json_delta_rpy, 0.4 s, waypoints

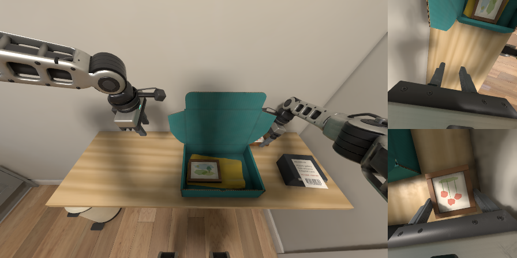R 567 -337 44, 2 36 -93, 100 -2 1, 94. L 436 169 241, 26 0 -97, -97 0 -26, 35. Base. Head 0 45. Camera 121 0 548, 71 0 -71, 0 -100 0

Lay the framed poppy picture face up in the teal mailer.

{"right": {"position": {"x": -27.8, "y": -59.6, "z": 46.4}, "rotation": {"roll": -0.1, "pitch": 0.3, "yaw": 0.0}, "grip": 0.76}, "left": {"position": {"x": 0.0, "y": 0.2, "z": -0.1}}, "base": {"forward": -0.1, "left": 0.0, "turn_left": 0.0}, "head": {"pan": 0.1, "tilt": 0.0}}
